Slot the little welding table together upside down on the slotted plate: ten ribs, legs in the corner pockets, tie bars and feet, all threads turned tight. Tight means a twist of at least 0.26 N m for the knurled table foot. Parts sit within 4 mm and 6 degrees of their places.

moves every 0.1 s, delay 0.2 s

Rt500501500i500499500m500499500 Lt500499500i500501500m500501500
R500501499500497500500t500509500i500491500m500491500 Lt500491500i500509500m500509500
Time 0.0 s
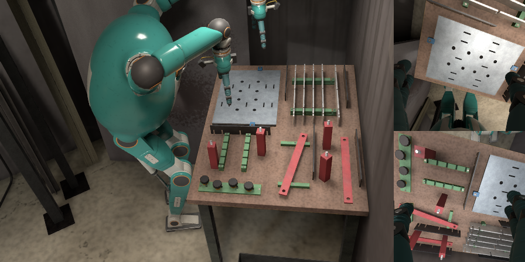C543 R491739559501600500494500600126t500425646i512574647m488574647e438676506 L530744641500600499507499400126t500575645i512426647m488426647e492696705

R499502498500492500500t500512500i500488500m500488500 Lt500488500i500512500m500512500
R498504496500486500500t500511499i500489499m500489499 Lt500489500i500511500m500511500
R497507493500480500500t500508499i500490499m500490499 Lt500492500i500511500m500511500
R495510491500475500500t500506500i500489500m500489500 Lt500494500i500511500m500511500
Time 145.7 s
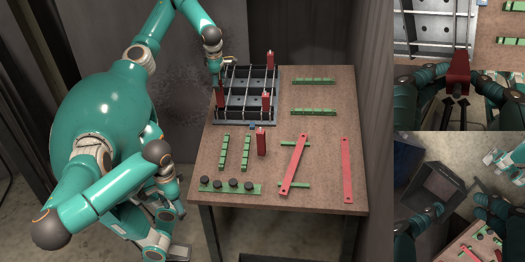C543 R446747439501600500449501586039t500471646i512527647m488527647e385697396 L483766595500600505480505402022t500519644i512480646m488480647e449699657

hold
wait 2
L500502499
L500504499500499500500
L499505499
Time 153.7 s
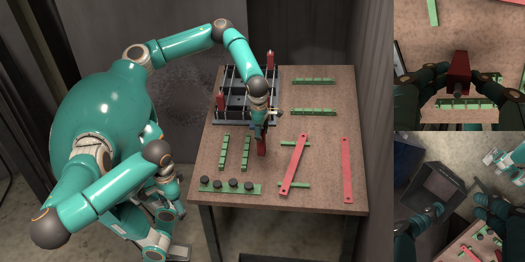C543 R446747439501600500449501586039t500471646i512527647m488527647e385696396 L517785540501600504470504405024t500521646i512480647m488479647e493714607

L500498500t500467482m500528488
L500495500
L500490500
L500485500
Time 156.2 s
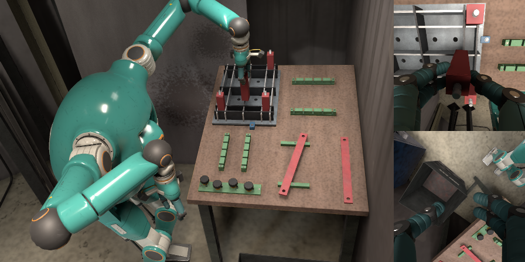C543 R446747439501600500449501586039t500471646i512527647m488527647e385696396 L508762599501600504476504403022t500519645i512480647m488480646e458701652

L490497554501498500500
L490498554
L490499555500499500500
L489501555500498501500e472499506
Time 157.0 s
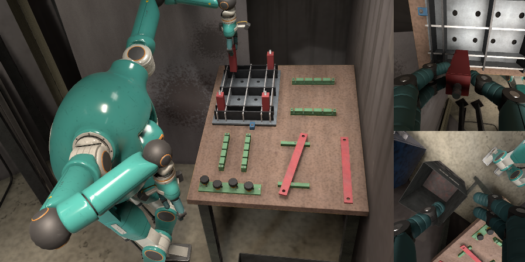C543 R446747439501600500449501586039t500471646i512527647m488527647e385696396 L500761647501600504480504402022t500519645i512480647m488480646e428698664

L497513518
L499508507
L499502502
hold
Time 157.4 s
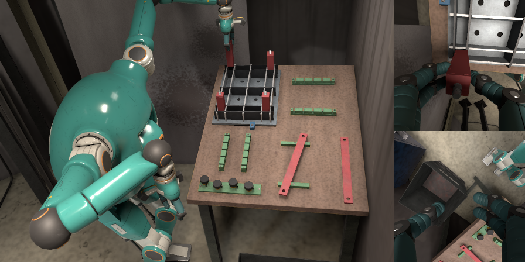C543 R446747439501600500449501586039t500471646i512527647m488527647e385696396 L498766662501600505481505402022t500519645i512480647m488480646e424697664

hold
hold
L500501499
L500504499
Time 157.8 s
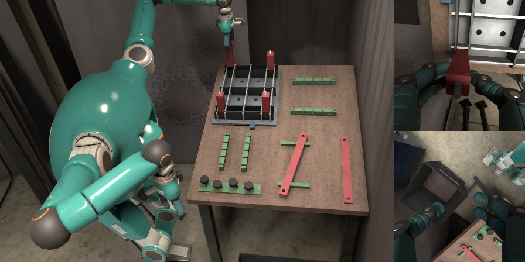C543 R446747439501600500449501586039t500471646i512527647m488527647e385696396 L498767663501600505481505402022t500519645i512480647m488480646e424697664

L499505500
L499505500t500468483i500528487
L500504500
L500504499
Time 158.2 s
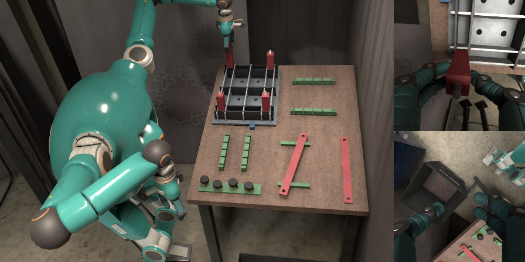C543 R446747439501600500449501586039t500471646i512527647m488527647e385696396 L498769662501600505481505402022t500519645i512480647m488480646e424697664

L500505500
L500505500
L500505500
L499505500
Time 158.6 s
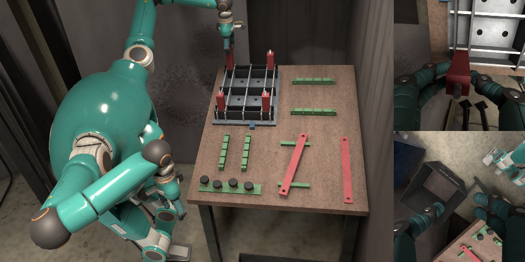C543 R446747439501600500449501586039t500471646i512527647m488527647e385696396 L498772662501600505481505402022t500519645i512481647m488480646e424697664

L499505500
L500504500
L500504500
L500505500
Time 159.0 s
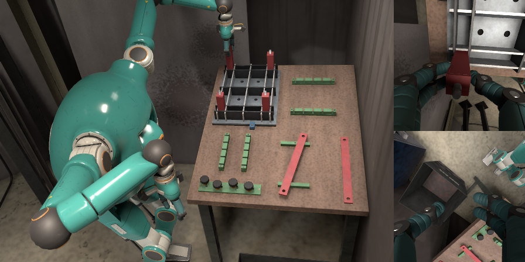C543 R446747439501600500449501586039t500471646i512527647m488527647e385696396 L498774662501600505481505402022t500519645i512481647m488480646e425697664

L500505499
L500505500
L500505500
L500505500
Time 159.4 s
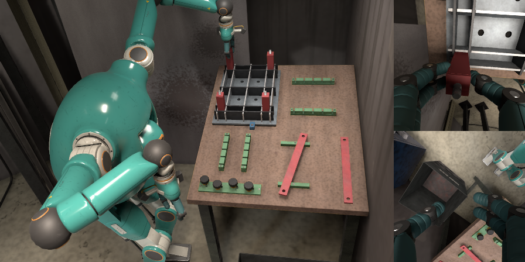C543 R446747439501600500449501586039t500471646i512527647m488527647e385696396 L498777662501600505481505402022t500519645i512481647m488480646e426697664

L500505500
L500505500
L500504499
L500504499
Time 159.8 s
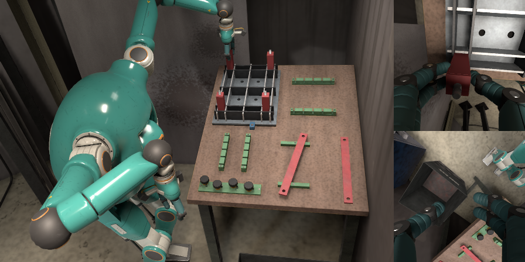C543 R446747439501600500449501586039t500471646i512527647m488527647e385696396 L498779663501600505481505402022t500519645i512481647m488480646e426698664

L500505500
L500505500
L500504500
hold
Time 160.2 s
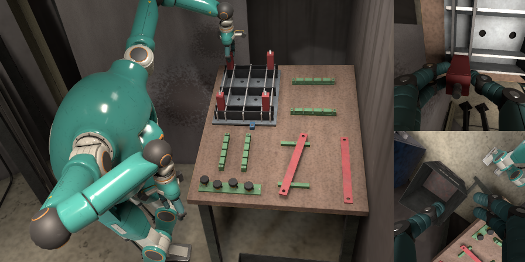C543 R446747439501600500449501586039t500471646i512527647m488527647e385696396 L498782662501600505481505402022t500519645i512481647m488480646e427698664

hold
L499501500t500472486i500524489m500524490
L500502500t500488496i500511497m500510497
Lt500501500i500499500m500499500
L500501500t500502500i500498500m500498500
L500500500t500503500i500497500m500497500
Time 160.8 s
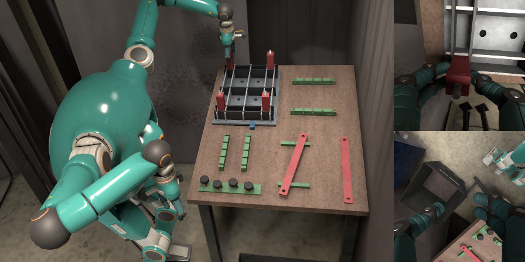C543 R446747439501600500449501586039t500471646i512527647m488527647e385696396 L498782662501600505482505402023t500520645i512480647m488479647e428698664

L500497500t500503500i500497500m500497500
L500488500t500507500i500494500m500494500
L500478499m500496500
L501470496500503499500e492501501
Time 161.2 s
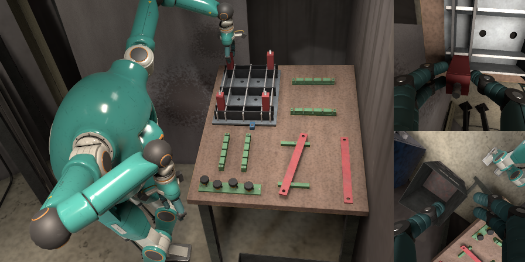C543 R446747439501600500449501586039t500471646i512527647m488527647e385696396 L498781662501600505481505402030t500523645i512476647m488476647e427698664

L504467490500508500500t500501500i500499500
L509470476500517500500
L514476461500526500500
L518483453500532500500i500501500
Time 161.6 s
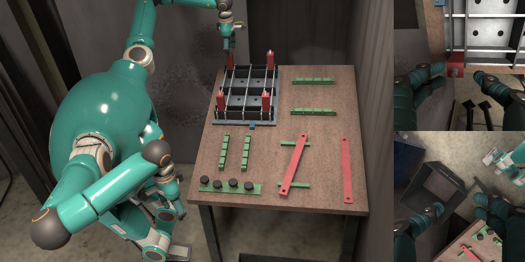C543 R446747439501600500449501586039t500471646i512527647m488527647e385697396 L499768659502600505473505404039t500528645i512472647m488473647e424698664

L519488450499534501500
L519493448499534501500
L519496447499532500500
L519499448499531500500
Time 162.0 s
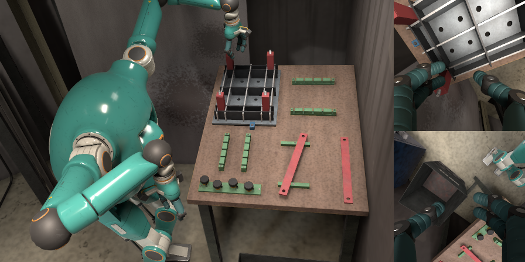C543 R446747439501600500449501586039t500471646i512527647m488527647e385696396 L505762641504600504436505423039t500528645i512473647m488472647e432698663

L519500448500530500500
L520502448500529500500
L520503448499528500500e539502480
L519504448499526500500
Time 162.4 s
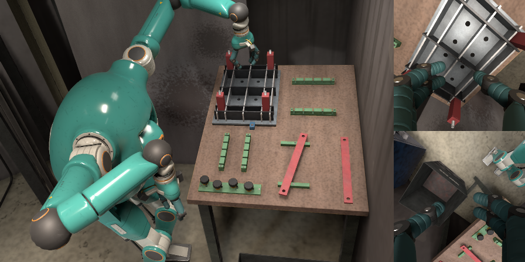C543 R446747439501600500449501586039t500471646i512527647m488527647e385696396 L513761615505600501406505467039t500528645i512473647m488472647e447700658

L519505447500525500500
L519507448500523500500
L519508449499521500500
L519510448499518500500
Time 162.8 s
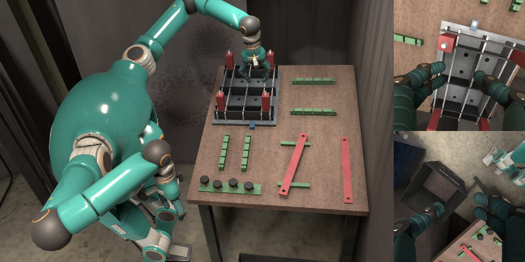C543 R446747439501600500449501586039t500471646i512527647m488527647e385697396 L521763591505600499400505506039t500528645i512473647m488472647e465702648

L518511449500516500500e532506463
L518512449500513499500
L519513449500510499500
L518517450500506500500
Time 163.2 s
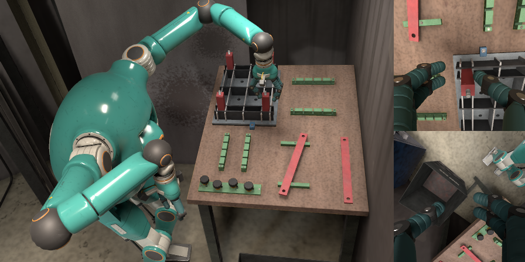C543 R446747439501600499449501586039t500471646i512527647m488527647e385696396 L529767569504600498406505533039t500528645i512473647m488472647e480705632

L518517450499503500500
L518519451
L517522453
L516526455500500499500
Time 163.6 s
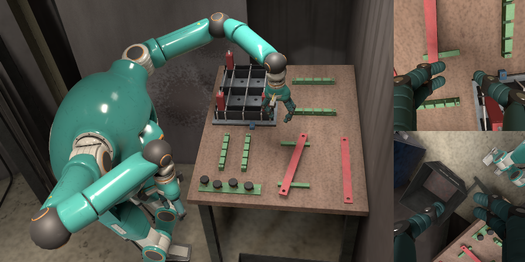C543 R446747439501600500449501586039t500471646i512527647m488527647e385696396 L536774546504600497409504540039t500528645i512473647m488472647e491710612

L515530458
L512535465
L509537474
L505531485
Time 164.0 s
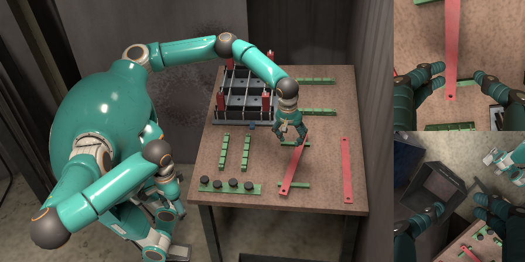C543 R446747439501600500449501586039t500471646i512527647m488527647e385696396 L543786527504600497409504540039t500528645i512473647m488472647e495718590

L502523495
L501512499
hold
L500500500
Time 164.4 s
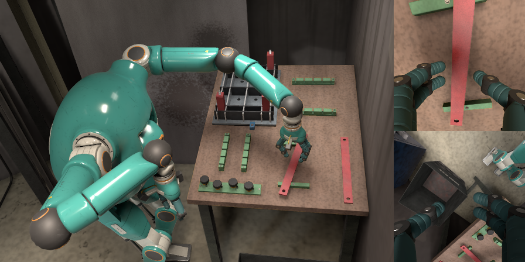C543 R446747439501600500449501586039t500471646i512527647m488527647e385696396 L544797521504600497409505540039t500528645i512473647m488472647e495727579

hold
L500501500
L500505500500501501500
L500510500
L500511500
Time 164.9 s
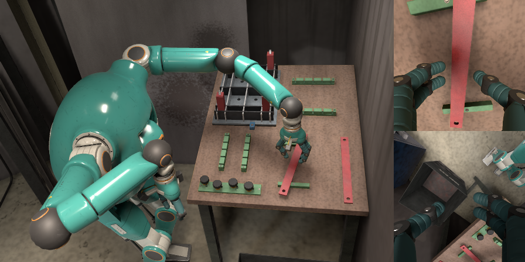C543 R446747439501600500449501586039t500471646i512527647m488527647e385696396 L544799521505600497409505540039t500528645i512473647m488472647e495727579

L500510500
L500508500
L499507500
hold
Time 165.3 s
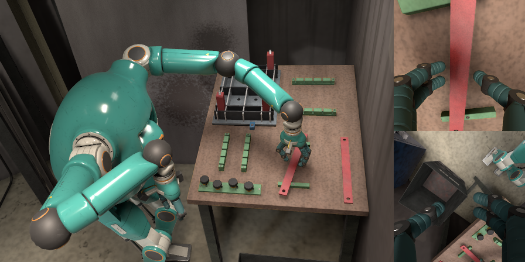C543 R446747439501600500449501586039t500471646i512527647m488527647e385696396 L544803521504600497409504541039t500528645i512473647m488472647e495730578

hold
hold
Lt500496501i500506500m500505500
hold
Lt500495500i500506500m500505500
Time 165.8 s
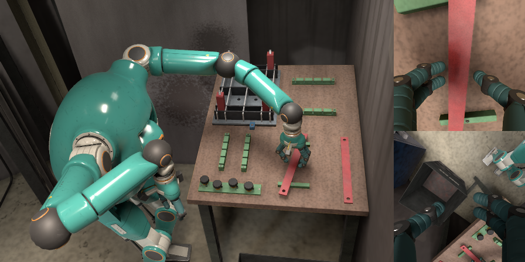C543 R446747439501600500449501586039t500471646i512527647m488527647e385696396 L544805521504600497409504541039t500528645i512473647m488472647e494731578

Lt500494500i500506500m500505500
Lt500494500i500501500m500505500
Lt500494500m500505500
Lt500493497i500507497m500505498
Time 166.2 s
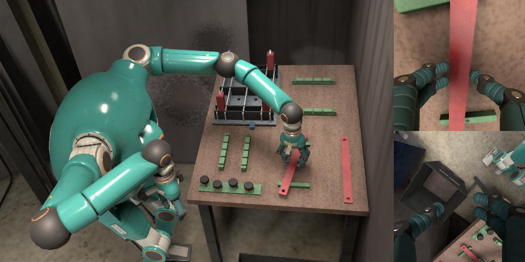C543 R446747439501600500449501586039t500471646i512527647m488527647e385696396 L544805521504600497409504541026t500522646i512479647m488479647e494731578

Lt500481491i500519493m500515494
Lt500470483i500527488m500525489
Lt500467481i500528487m500527488
L500498500t500468482i500528488
L500494500
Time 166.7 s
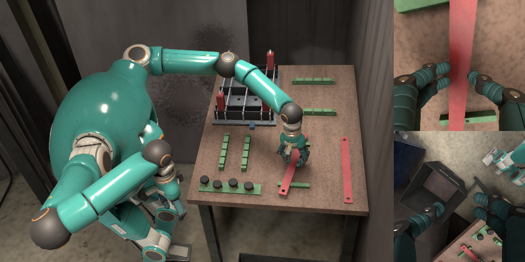C543 R446747439501600500449501586039t500471646i512527647m488527647e385696396 L544805521504600497409504541022t500519645i512480646m488480646e494731578

L501487500
L501481500t500470483
L500484500t500475487i500528487
L500489500t500477488i500529485m500527486
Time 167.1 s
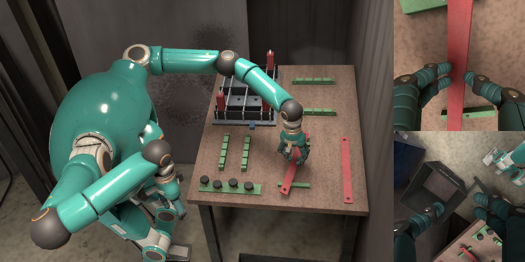C543 R446747439501600500449501586039t500471646i512527647m488527647e385696396 L544801521504600497409504541015t500513642i512481647m488481647e495730579

L500496500
hold
hold
L500489500
L499477502
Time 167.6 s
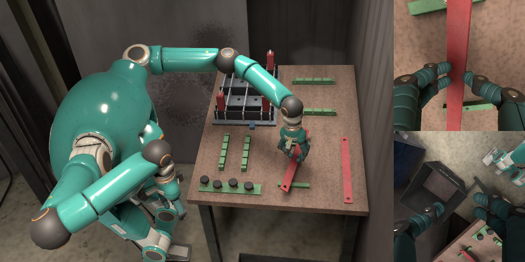C543 R446747439501600500449501586039t500471646i512527647m488527647e385696396 L544798521504600497409504541014t500513641i512481647m488481647e495727579

L495465508500498499500
L490460517t500478489m500528486e501472527
L486460527500498500500e498471538
L481464535500497500500e494475546
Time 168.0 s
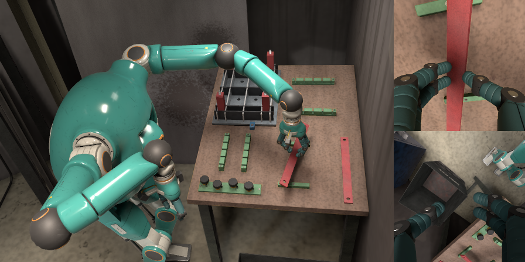C543 R446747439501600500449501586039t500471646i512527647m488527647e385696396 L544792522504600497409505541014t500513641i512481647m488481647e495722583

L478469540499497500500e490478551
L477473543499497500500
L475478545500498500500
L475479545500498500500
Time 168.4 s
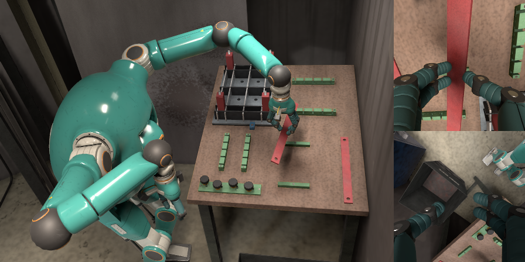C543 R447747439501600500449501586039t500471646i512527647m488527647e385696396 L537775534505600497407506537015t500513642i512481647m488481647e493711602

L475482546500497500500
L474485547500497500500
L474487547500498500500
L474488547500498500500
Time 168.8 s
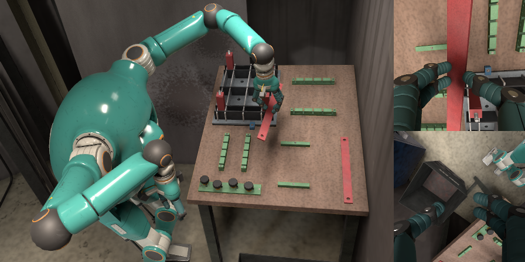C543 R446747439501600500449501586039t500471646i512527647m488527647e385697396 L526765557506600497406507533015t500513642i512481647m488481647e485705624

L474490548500497500500
L473491548500497500500t500478490i500530485
L473493548500498500500
L474495548500498500500
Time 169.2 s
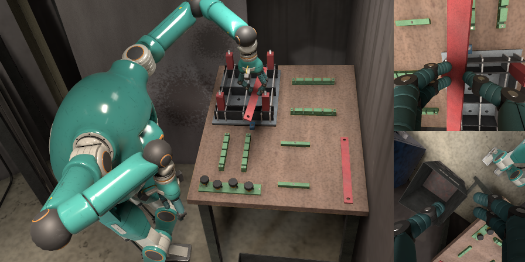C543 R446747439501600500449501586039t500471646i512527647m488527647e385697396 L516761576507600497405508530015t500513642i512481647m488481647e470702643

L473496548500497500500
L473498548500497500500
L473501548500498500500t500475488i500528485
L473504548501497500500
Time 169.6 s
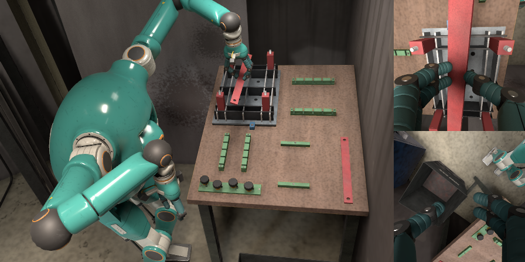C543 R446747439501600500449501586039t500471646i512527647m488527647e385697396 L504759600508600496404508526015t500515643i512482647m488482647e449699657

L476508544501497500500e452499509
L479512538500497500500
L486514526
L491514515500499500500
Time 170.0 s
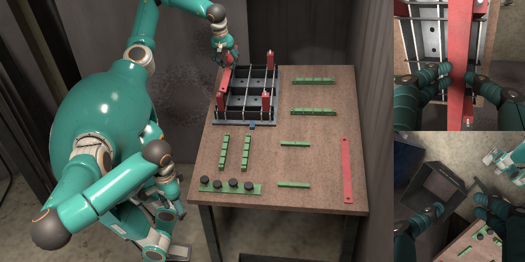C543 R446747439501600500449501586039t500471646i512527647m488527647e385697396 L493761621508600497403509521015t500515643i512482647m488482647e426697664

L496509506
hold
hold
hold
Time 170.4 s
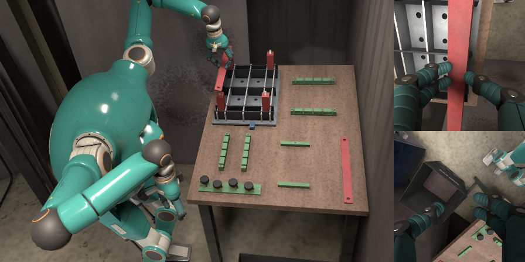C543 R446747439501600500449501586039t500471646i512527647m488527647e385697396 L489767629509600496402509520015t500515643i512482647m488482647e418697664

L501500500500499499500
L501502500500499498500
L500504501500500497500
L500505501500500497500
L500505500
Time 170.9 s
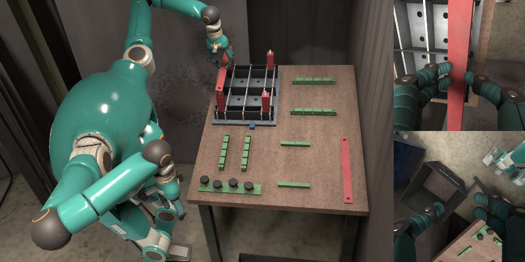C543 R446747439501600500449501586039t500471646i512527647m488527647e385697396 L489767629510599496402510519015t500515643i512482647m488482647e418697664

L500504500500500499500
L500504500
L499505500
L499505499
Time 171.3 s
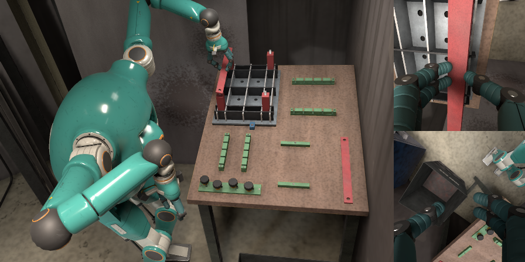C543 R446747439501600500449501586039t500471646i512527647m488527647e385697396 L489770629513599496403513519015t500515643i512482647m488482647e416697664

L500504500
L500504500
L500505500
L500505500
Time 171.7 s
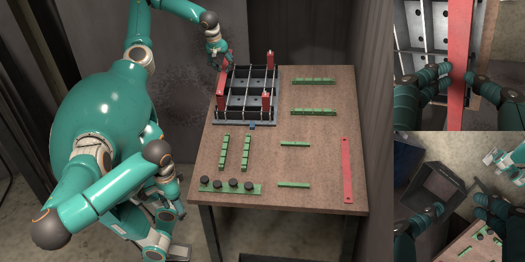C543 R446747439501600500449501586039t500471646i512527647m488527647e385697396 L489773629513599496403514519015t500515643i512482647m488482647e417697664

hold
hold
hold
L499500500
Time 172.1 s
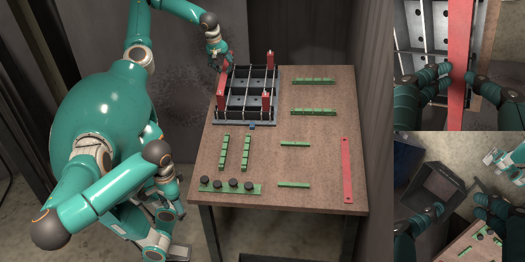C543 R446747439501600500449501586039t500471646i512527647m488527647e385697396 L489774629514599496403515519016t500515644i512482647m488482647e417697664

L499496500
L500493500
L501490500
L501490500
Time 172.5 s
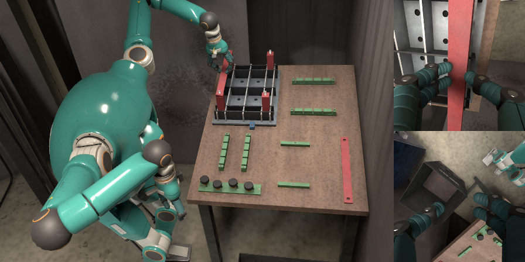C543 R446747439501600500449501586039t500471646i512527647m488527647e385697396 L489773629513599496403514519016t500515644i512483647m488482647e417697664

L500491500
L500494500
hold
hold
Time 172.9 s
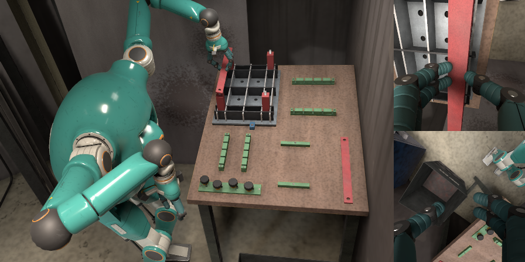C543 R446747439501600500449501586039t500471646i512527647m488527647e385697396 L489769629513599496403514519016t500515644i512483647m488482647e416696664

hold
Lt500476488m500527485
L499500500
L498502500499500499500
L499503500
L500504500500500500500
L500505500
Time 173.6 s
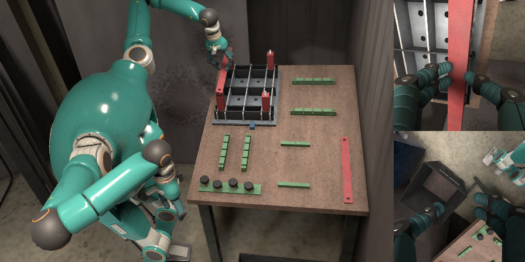C543 R446747439501600500449501586039t500471646i512527647m488527647e385697396 L489770629514599496403514519016t500515644i512483647m488482647e416696664

L500505500
L500504500
L500504500
L499505500
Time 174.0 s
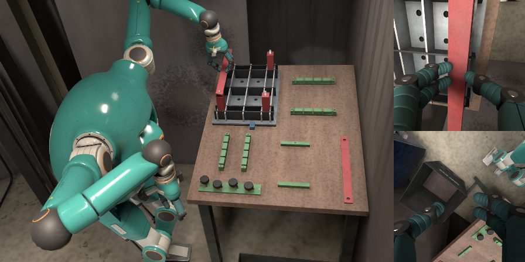C543 R446747439501600500449501586039t500471646i512527647m488527647e385697396 L489772629514599496403514518016t500515644i512483647m488482647e416696664

L499505500
L499504500
hold
L499504500
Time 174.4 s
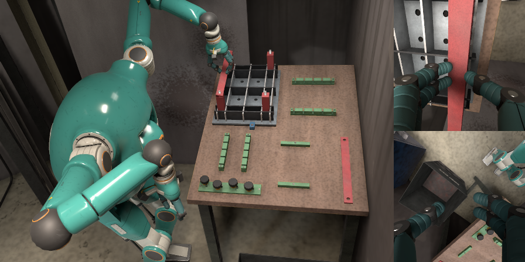C543 R446747439501600500449501586039t500471646i512527647m488527647e385697396 L489774629514599496403515519016t500515644i512483647m488482646e417696664

hold
L499504500
L499502500
L499498500
L500495500
L500491500e499503501
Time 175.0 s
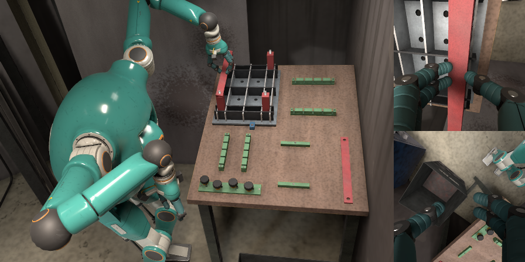C543 R446747439501600500449501586039t500471646i512527647m488527647e385697396 L489774629514599495403515519016t500516644i512483647m488482646e416696664

L500490500
L500490500
L500493500
hold
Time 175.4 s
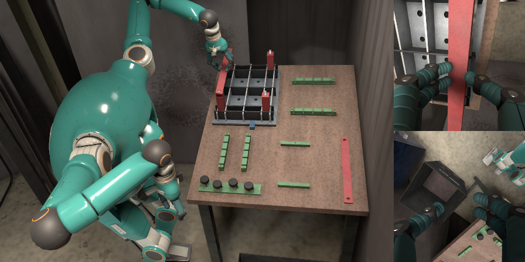C543 R446747439501600500449501586039t500471646i512527647m488527647e385696396 L489771629514599496403514519016t500516644i512483647m488482646e416697664

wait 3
L501499500
L501501500500501501500
L500503500
L499504500
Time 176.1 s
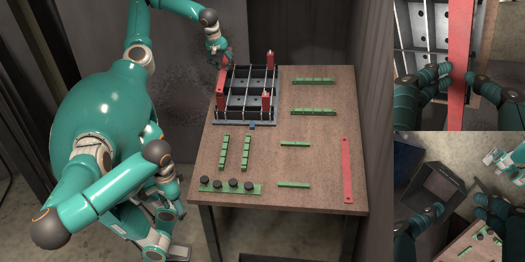C543 R446747439501600500449501586039t500471646i512527647m488527647e385696396 L489769629514599496403514519016t500516644i512483647m488483646e416697664

L499505499
L500505499
L500505500
L500505500
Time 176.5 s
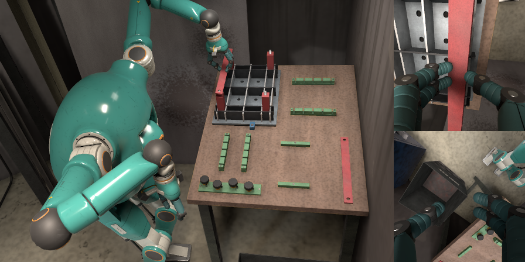C543 R446747439501600500449501586039t500471646i512527647m488527647e385696396 L489772629513599495403513519016t500516644i512483647m488483646e417697664

L500505500
L500504500
L499504500
hold
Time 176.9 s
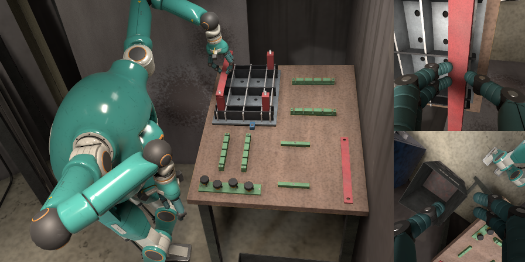C543 R446747439501600500449501586039t500471646i512527647m488527647e385696396 L490774629513599495403514519016t500516644i512483647m488483646e418697664

L500499500
hold
L501500500500500500500
hold
